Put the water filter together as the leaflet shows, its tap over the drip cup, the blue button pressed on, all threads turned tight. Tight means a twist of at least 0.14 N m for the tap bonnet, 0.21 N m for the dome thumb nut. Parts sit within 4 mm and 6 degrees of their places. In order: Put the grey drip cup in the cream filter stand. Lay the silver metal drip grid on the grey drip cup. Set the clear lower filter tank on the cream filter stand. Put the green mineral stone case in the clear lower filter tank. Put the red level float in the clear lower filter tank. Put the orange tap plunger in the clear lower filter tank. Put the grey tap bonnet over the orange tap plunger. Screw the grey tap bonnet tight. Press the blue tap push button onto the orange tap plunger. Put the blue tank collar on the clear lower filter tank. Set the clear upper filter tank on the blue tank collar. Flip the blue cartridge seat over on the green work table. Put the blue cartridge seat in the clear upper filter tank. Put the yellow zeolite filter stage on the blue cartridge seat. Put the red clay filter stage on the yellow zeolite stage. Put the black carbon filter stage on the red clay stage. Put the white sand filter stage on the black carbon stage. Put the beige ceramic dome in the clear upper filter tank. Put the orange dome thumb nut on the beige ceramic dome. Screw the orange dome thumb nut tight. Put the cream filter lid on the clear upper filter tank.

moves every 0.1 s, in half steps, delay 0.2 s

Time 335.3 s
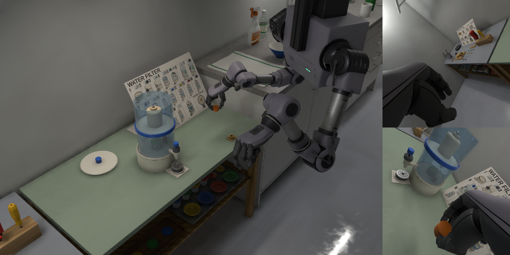C535 R517757668499600506401500490023t515527624i522565625m505564624r488543556l472540551e619727693 L534702489485593467591526533024t515473624i522433626m505434625r489460566l473462559e608728529

R411408454503464499500
R412408452501464498500
R412410452499464497500t502515496m500494498
R411414449497464496500t502516496i499490497
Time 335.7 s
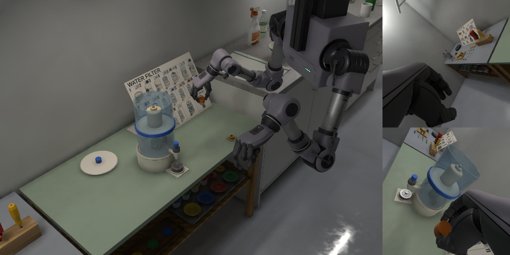C535 R499739658498600508406500465024t515527624i522566626m505565625r488543556l472540551e590733690 L534702489485593467591526533024t515473624i522433626m505434625r489460566l473462559e608728529

R410420448498462495500t502517496i499489497m500493498
R403426447497458492500t502515496i499490497m500494498
R393434445497452492500t502517495i499489497m500493497
R386452446496446494500t503519494i499488496m500492496
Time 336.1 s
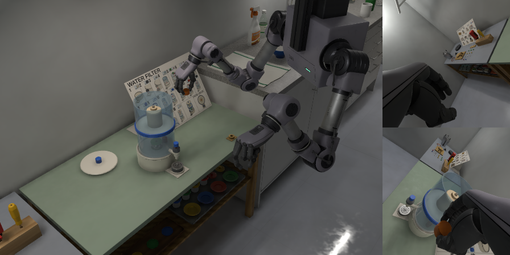C535 R481721648500600507419504441023t515527624i522566626m505564625r488543556l472540551e559728682 L534702489485593467591526533024t515473624i522433626m505434625r489460566l473462559e608728529

R386474446494442495500t503520494
R393496447491440496500m500492497
R409512450490446497500
R439528461491460500500
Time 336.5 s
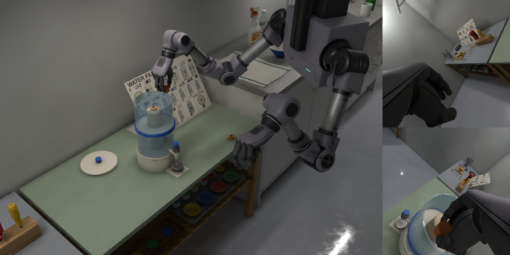C535 R458713637504600504449505414023t515527624i522565625m505564624r488543556l472540551e533713670 L534702489485593467591526533024t515473624i522433626m505434625r489460566l473462559e608728529

R463538475493476501500
R482548487497488501500
R495548497
R500534500
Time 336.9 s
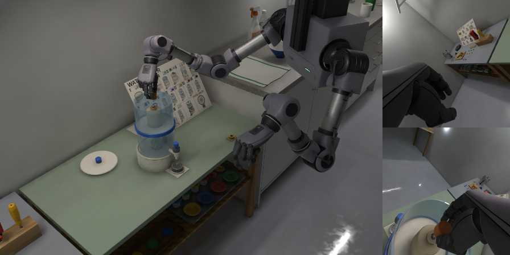C535 R446719630505600499472501404023t515527624i522565625m505564624r488543556l472540551e522700662 L534702489485593467591526533024t515473624i522433626m505434625r489460566l473462559e608728529

R502516501499502502500
R500502500
hold
hold
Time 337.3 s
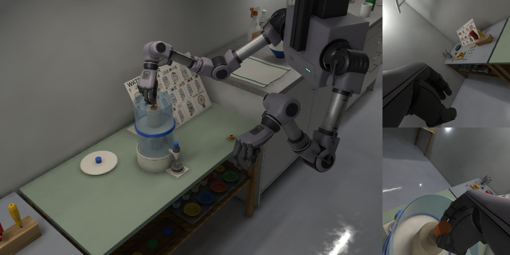C535 R446724630504600499473501404023t515527624i522565625m505564624r488543556l472540551e523702661 L534702489485593467591526533024t515473624i522433626m505434625r489460566l473462559e608728528

R500506500
R498512499501500498500
R500516500
R500512500
R500508500
